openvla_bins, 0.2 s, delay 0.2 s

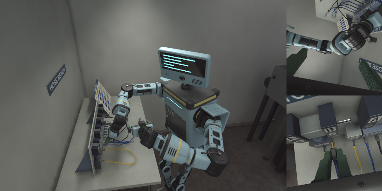R -261 331 1225, -50 79 35, -15 -47 87, 14. L -30 167 1003, -28 -16 95, -96 13 -26, 110. Base. Camera 1085, 1 -87 -49

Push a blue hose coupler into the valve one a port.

120 128 128 127 126 128 0 128 128 128 128 128 128 254 128 128 128
